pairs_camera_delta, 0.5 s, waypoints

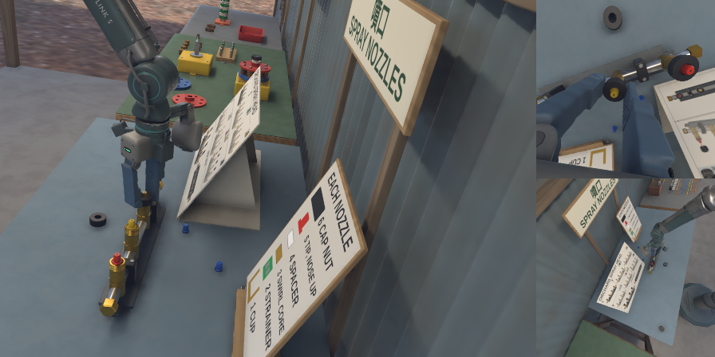R -244 34 977, -15 86 49, 57 -33 75, 32. Base. Camera 1460, 16 -86 -48

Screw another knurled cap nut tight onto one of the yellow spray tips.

position x=+8 y=+8 z=-12 rotation rx=-9.6 ry=+52.9 rz=+30.0 grip=-12 | base forward=+0 left=+0 turn_left=+0.0
